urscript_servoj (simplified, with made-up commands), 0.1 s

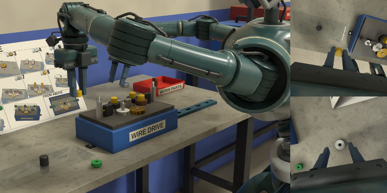R joints 94 46 -96 67 -72 74 -46, 601 -284 90, 16 32 -94, 90 -44 0, 53. L joints 114 39 -103 84 108 -95 18, 511 215 194, -1 1 -100, -44 -90 0, 21. Torso joints 320. Base. Camera -4 1191 514, 30 -91 -29, -95 -31 0
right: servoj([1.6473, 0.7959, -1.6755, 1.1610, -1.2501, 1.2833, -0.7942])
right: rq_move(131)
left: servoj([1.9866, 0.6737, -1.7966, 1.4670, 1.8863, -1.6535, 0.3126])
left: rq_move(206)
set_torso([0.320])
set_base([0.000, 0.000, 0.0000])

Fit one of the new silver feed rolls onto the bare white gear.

right: servoj([1.6084, 0.7895, -1.6787, 1.1566, -1.2596, 1.2450, -0.8030])
right: rq_move(132)
left: servoj([1.9864, 0.6732, -1.7966, 1.4661, 1.8863, -1.6537, 0.3124])
left: rq_move(234)
set_base([0.000, 0.000, -0.0001])
